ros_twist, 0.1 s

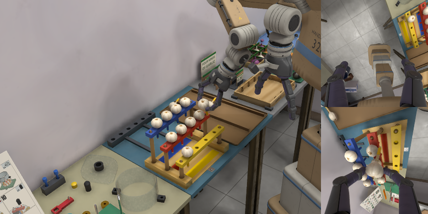R 426 -261 239, 45 -25 -86, -14 93 -34, 35, tips 0 -26 145, 0 26 146. L 399 92 430, 0 0 -100, 0 -100 0, 126, tips 0 75 146, 0 -74 147. Base. Camera 989 771 994, -29 -79 -54, -91 40 -8

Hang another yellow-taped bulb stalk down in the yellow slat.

right_twist: {linear: {x: 0.155, y: 0.159, z: -0.045}, angular: {x: 0.22, y: -0.76, z: -0.44}}
right_gripper: {position: 0.021}
right_thumb: {thumb_x: 0.000, thumb_y: 0.000, thumb_z: 0.000}
right_index: {index_x: 0.000, index_y: 0.000, index_z: 0.000}
left_twist: {linear: {x: 0.000, y: 0.000, z: 0.000}, angular: {x: 0.00, y: 0.00, z: 0.00}}
left_gripper: {position: 0.126}
left_thumb: {thumb_x: 0.000, thumb_y: 0.000, thumb_z: 0.000}
left_index: {index_x: 0.000, index_y: 0.000, index_z: 0.000}
cmd_vel: {linear: {x: 0.000, y: 0.000}, angular: {z: 0.00}}
